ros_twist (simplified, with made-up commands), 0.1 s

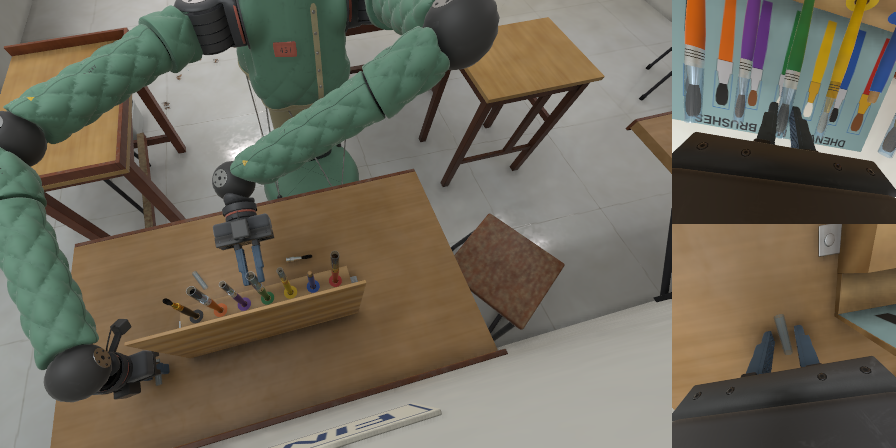R 902 -513 15, -1 10 -99, -8 99 10, 29. L 802 -236 187, 96 0 -27, 0 100 0, 18. Base. Camera 1032 -122 807, -44 11 -89, 25 97 0

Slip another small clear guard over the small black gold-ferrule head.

right_twist: {linear: {x: 0.000, y: 0.000, z: 0.000}, angular: {x: 0.00, y: 0.00, z: 0.00}}
right_gripper: {position: 0.011}
left_twist: {linear: {x: 0.000, y: 0.000, z: 0.000}, angular: {x: 0.00, y: 0.00, z: 0.00}}
left_gripper: {position: 0.016}
cmd_vel: {linear: {x: 0.000, y: 0.000}, angular: {z: 0.00}}
